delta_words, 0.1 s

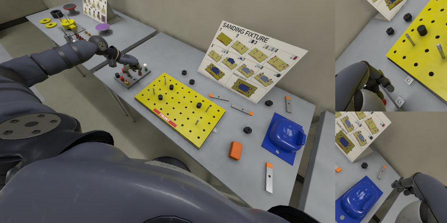R 549 262 58, 0 100 0, 43 0 90, 96, tips 15 -12 123, 21 106 124, 4 106 125, -13 107 122, -28 104 102. L -190 481 510, 0 100 0, -87 0 -49, 20, tips 15 -22 124, 15 -71 125, 6 -43 74, -10 -40 66, -21 -39 59. Base. Head 21 61. Camera 580, 0 88 48, 100 0 0

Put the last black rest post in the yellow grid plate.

R right 0t500500500i500500500m500500500r500500500l500500500 L left 48 down 4 away 22 tipaway 0 open 1t500500500i500500500m500500500r500500500l500500500
